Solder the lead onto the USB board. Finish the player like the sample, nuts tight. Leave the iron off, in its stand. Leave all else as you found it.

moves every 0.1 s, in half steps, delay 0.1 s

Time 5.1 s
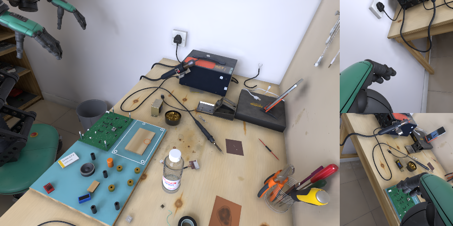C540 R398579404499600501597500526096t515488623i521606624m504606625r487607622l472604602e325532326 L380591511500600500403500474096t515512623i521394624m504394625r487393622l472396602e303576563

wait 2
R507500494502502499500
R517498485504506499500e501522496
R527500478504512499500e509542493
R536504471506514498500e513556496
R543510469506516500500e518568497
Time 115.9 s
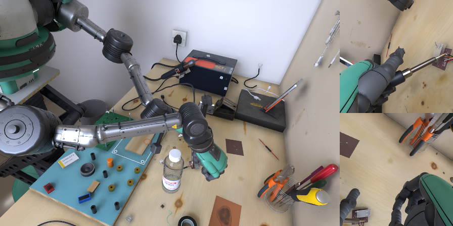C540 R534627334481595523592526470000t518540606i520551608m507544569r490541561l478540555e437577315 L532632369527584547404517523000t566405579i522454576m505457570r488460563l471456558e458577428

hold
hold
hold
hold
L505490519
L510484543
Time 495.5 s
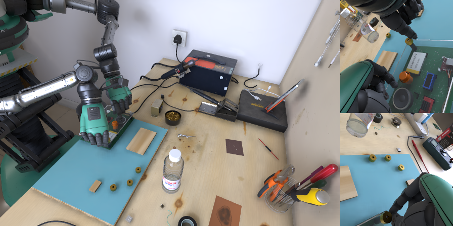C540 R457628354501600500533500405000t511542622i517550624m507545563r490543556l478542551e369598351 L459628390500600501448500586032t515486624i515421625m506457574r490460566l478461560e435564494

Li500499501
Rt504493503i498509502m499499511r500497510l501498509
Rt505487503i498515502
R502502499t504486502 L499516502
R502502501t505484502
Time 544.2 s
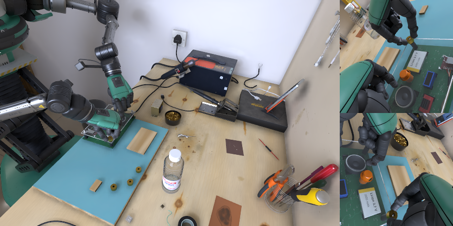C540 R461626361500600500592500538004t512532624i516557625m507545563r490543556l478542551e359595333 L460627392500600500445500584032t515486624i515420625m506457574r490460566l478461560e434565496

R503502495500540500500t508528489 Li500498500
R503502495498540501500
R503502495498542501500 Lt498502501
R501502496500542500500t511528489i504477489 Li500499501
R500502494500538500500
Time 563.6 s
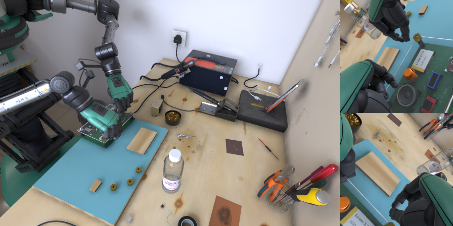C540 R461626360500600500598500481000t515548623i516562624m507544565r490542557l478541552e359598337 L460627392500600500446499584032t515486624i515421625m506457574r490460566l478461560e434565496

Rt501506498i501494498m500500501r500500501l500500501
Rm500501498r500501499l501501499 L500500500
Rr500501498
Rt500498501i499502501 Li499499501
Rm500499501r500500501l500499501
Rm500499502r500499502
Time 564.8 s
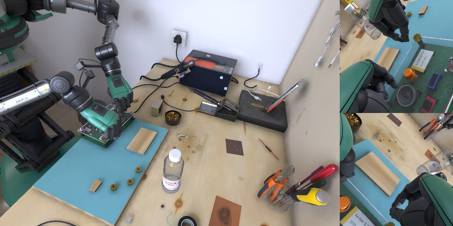C540 R461626360500600500598500481000t516550622i516561624m507545565r490542558l478541552e359598337 L460627392500600500446500584032t515486624i515421626m506457574r490460566l478461560e434565496

R500500500m499499502r500499502l501499502
Rt500502500i500498500m499499503
Rt500506498i500494498m500500501r499500500
Rm500501498r500501498l500501499
Rt500503499i500497499m500500497r500501497l500501498 Lt500499501
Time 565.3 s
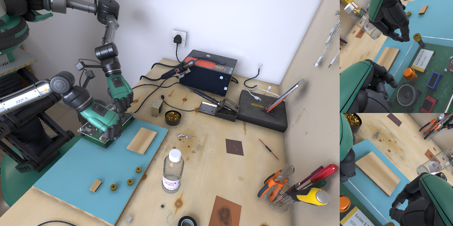C540 R461626360500600500598500481000t515549622i516561624m506544566r490542559l479540554e359598337 L460627392500600500446500584033t515486624i515420625m506457574r490460566l478461560e434565496

Rt500498501i500502501m500500499r500500498 Li501500501
Rm500500501r500500501l500500501
Rm500500503r500499502l500499502 Li500501500
Rt500503499i500496499r500499502
Rt501506497i501494498m500501500r500500499l501500500
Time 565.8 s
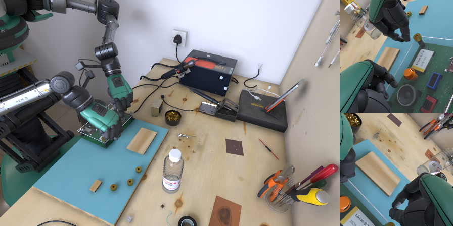C540 R461626360500600500598500481000t515549623i516562624m506544567r490541559l478540554e359598337 L460627392500600500446499584032t515486625i515421625m506457574r490460566l478461560e434565496

Rm500501498l500501498
Rt500500499i500499500m500500497r500501498l500501498
Rt500498501i500502501m500500499l500500499
Rm500499502r500500501l501499501 Lt500500499
Rt500502500i500499499m500499503r500499502l501499502
Rt500506498i500494498m500500501r500500501l500500501
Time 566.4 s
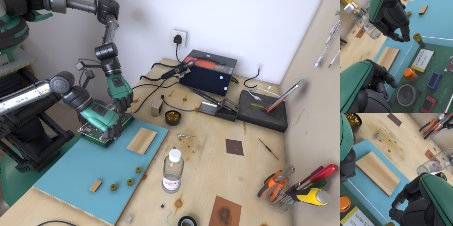C540 R461626360500600500598500481000t515548623i516562624m507544566r490542558l479540553e359598337 L460627392500600500446499584032t515486624i515421625m506457574r490460566l478461560e434565496

Rm500501499r500501499l500501499
Rt500504498m500501498r500501498l500501498
Rt500498500i500501500
Rm500500501r500500501l500500501
Rm500499502r500499502l501499502
Rt500502500i500498500m500499503r500499503l501499502 Li500499501
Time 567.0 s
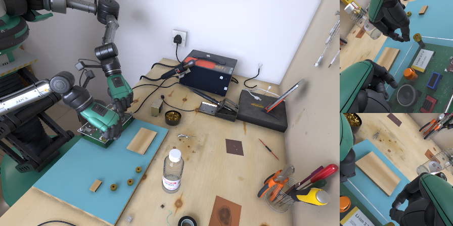C540 R461626360500600500598500481000t515548623i516562624m507544566r490542558l478541553e359598337 L460627392500600500446500584032t515486624i515421625m506457574r490460566l478461560e434565496

Rt501506498i501495499m500500501r499500500
Rm500501498r499501498l500501499
Rt501503499m500500497l500501498
Rt500498501i499501500m500500498
Rm500500501r500500501l500499501
Rm500500502r500499502 Li500499499
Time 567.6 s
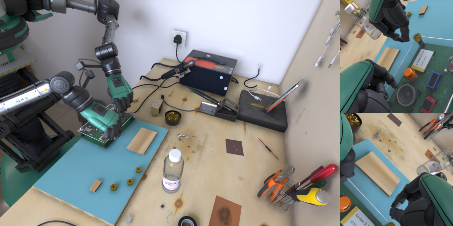C540 R461626360500600500598500481000t515548623i515562624m507544564r490542558l478541552e359598337 L460627392500600500446500584032t515486624i515421626m506457574r490460566l478461560e434565496

Rt501503499i501497500m500500503l501499502
Rt501506498i501494499m499500500r500500499l501500500
Rm500501498r500501498l500501498
Rt500501499i500499499m500500497r500501497l500501498 Lt500500501
Rt500499500i500501500m500500499r500500499
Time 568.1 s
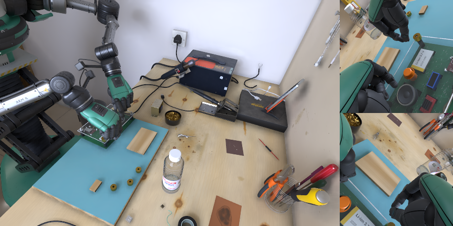C540 R461626360500600500598500481000t516549623i516561624m507544564r490542557l478541552e359598337 L460627392500600500446500584032t515485624i515420625m506457574r490460566l478461560e434565496

Rt500499500i500502500m500500502r500500501l501500501
Rt500501500i500499500m500500503r500499503l501499502 Li500501500
Rt500505498i500494499m500500502r500500501
Rm500500499r500500499l500500499
Rm500500497r500501498 Lt500501500
Rt500498501i500501500
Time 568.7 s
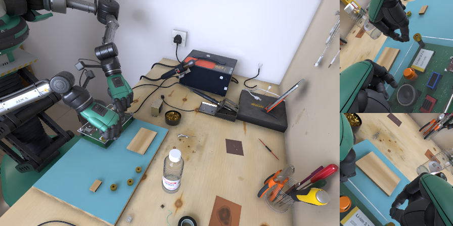C540 R461626360500600500598500481000t515549622i516561624m507544565r490542558l478541553e359598337 L460627392500600500446499584031t515485625i515421625m506457574r490460566l478461560e434565496

Rm500500501r500500501l500500501
Rt500499500m500500503
Rt500502499i500498499m500500503r500499502l501500502
Rt501506497i501494498m500500501r499500500l501500500
Rt501506498m500500498r500501498l500501499 Lt500501499
Rl500501498
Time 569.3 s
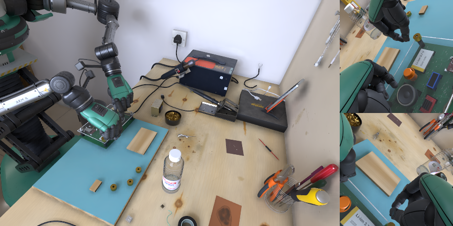C540 R461626360500600500598500481000t515549622i516561624m507544566r490542559l479541553e359598337 L460627392500600500446499584032t515485625i515421625m506457574r490460566l478461560e434565496

Rt500498501i500501501m500501498
Rm500500501r500500501l501499501
Rm500500502r500499502
Rt500502499i500498499m500499503r500499502l500499502 Lt500499501i500500501
Rt501506498i501494498m500500501r499500500l500500501
Rm500500498r500501498l500501499
Rl500501498
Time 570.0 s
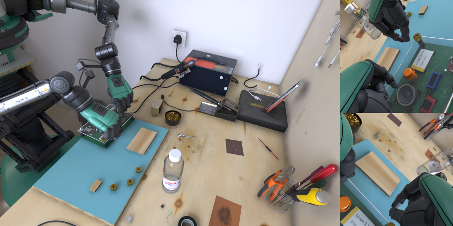C540 R461626360500600500598500481000t516549623i516561624m507544567r490542559l478540554e359598337 L460627392500600500446500584032t515486624i515421626m506457574r490460566l478461560e434565496

Rt500498500i500501500m500501498
Ri499501500m500500501r500500501l501500500
Rt500499500m500500502r500499502l501499502
Rt500502500i500498500m500499503 Lt500500499i500499499
Rt500506498i501494498m500500501l500500501
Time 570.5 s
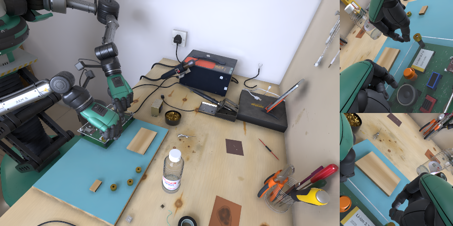C540 R461626360500600500598500481000t516548623i516562624m507544566r490542559l479541553e359598337 L460627392500600500446500584032t515486625i515421626m506457574r490460566l478461560e434565496

R500498500m500500499r499500499l500500499
R500492500t500500499i500496499m499500501r499500500l500500501 L500498500
R500484500t500490501i500499501m499500505r500499504l500500503 L500494500
R500480500t500485502i500500502m500500504l500500504 L500492500
R500482500t500486502i500501501 L500492500t500500501i500501501
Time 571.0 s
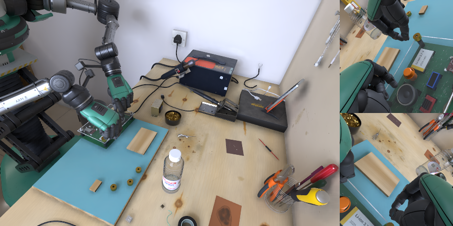C540 R461624360500600500598500481000t515544623i516560625m506544569r490541561l478541555e359597337 L460627392500600500446500584032t515486624i515420625m506457574r490460566l478461560e434565496

R498488501t500486501i499507500m500500502r500500502l500500502
Rt500488500i499509500r500500502 Li500501500
R500498500m500500502r500500502
Rm500500502r500500502l500499501
Ri500501500m500500502
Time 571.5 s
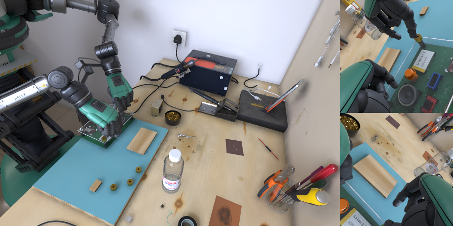C540 R461622360500600500598500481016t515525624i515569626m507544572r490541565l478540558e360597336 L460626392500600500446500584032t515486625i515421625m506457574r490460566l478461560e434564496

Rl501499501
hold
R498500501
R492500500500494500500
R485502498500488500500
R482502497500484500500
R482502497500482500500
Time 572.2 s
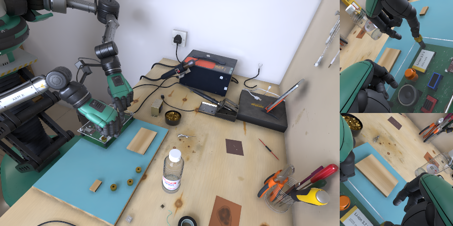C540 R459622360500600500599500486018t515524624i515569626m506544574r490541566l479539559e357597335 L460626392500600500446500584032t515486625i515421625m506457574r490460566l478461560e434565496

R482502497500482500500
R483502499500484500500 L500498500
R489500499
hold
hold
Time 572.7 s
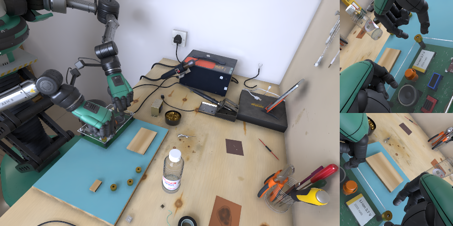C540 R456623359500600500600500498018t515524624i515569626m506544574r490541566l479539559e354598332 L460626392500600500446500584032t515486625i515421625m506457574r490460566l478461560e434564496

hold
hold
R498500501
hold
R498498501
R498498501
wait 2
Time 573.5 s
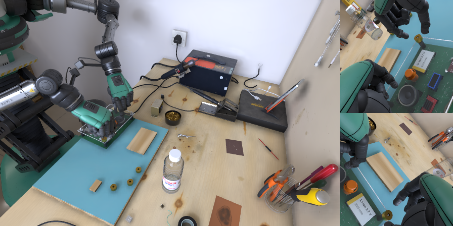C540 R455622359500600500600500498018t515524624i515569626m506544574r490541566l479539559e354598332 L460626392500600500446500584032t515486625i515421625m506457574r490460566l478461560e434564496

R502508499
R504516499t500502500i500498500
R502520499t500503499i500496499
R500518500t500501500i500498500
R500512500t500502500i500497500
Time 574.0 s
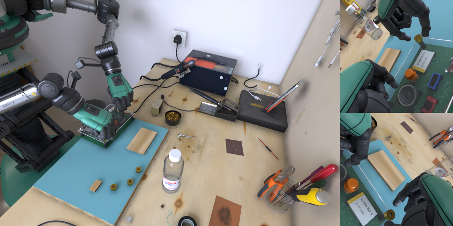C540 R456626359500600500600500498014t515526624i515567625m506544574r490541566l479539559e353599333 L460626392500600500446500584032t515486625i515421625m506457574r490460566l478461560e434564496

Rt500506499i501494499m500500498r500500498l500500498
R500498500t500499500i500499500m500500501r500499500l500499500
Rt500500501i500499500m500500501l500500501
Rt500497501i500498501r500500501
hold
Ri500495500
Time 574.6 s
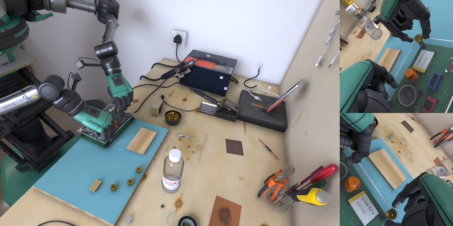C540 R456627359500600500600500498012t515526624i516563626m507544574r490540566l479539560e353599333 L460626392500600500446500584032t515486625i515421625m506457574r490460566l478461560e434564496

Ri500494500
Ri500494500
Rt500503499i500498499
Rt500507498i501494497m500500499r500500499l500500499
Rt501511498i502490496m500500497r500500497l501500497
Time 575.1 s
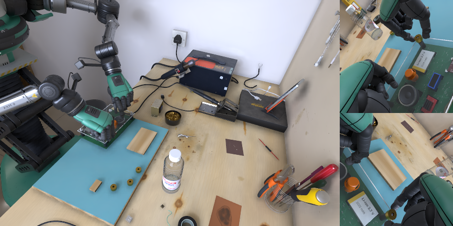C540 R456626359500600500600500498010t515526624i516559626m507544574r490540566l479539560e353599333 L460626392500600500446500584032t515486625i515421625m506457574r490460566l478461560e434564496

Rt501511498i502489496
Rm500500497r500500497l501500497
Rm500500497r500500497l500500498
Rm500500497r500500497l500500498
Rm500500497r500500497l500500498
